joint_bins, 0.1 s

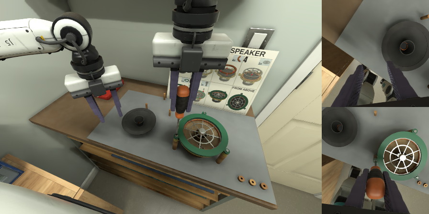R joints 135 4 -110 87 -44 80 61, 387 31 249, 0 -1 -100, 17 -98 1, 29. L joints 115 62 -104 120 -76 92 -82, 380 266 149, 0 0 -100, 66 -75 0, 51. Torso joints 386. Base. Head 15 45. Camera 148 21 477, 68 18 -71, 26 -97 0

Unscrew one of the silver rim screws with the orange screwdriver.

122 130 136 128 120 133 92 38 128 128 128 128 128 128 128 101 128 128 128 128 128 128
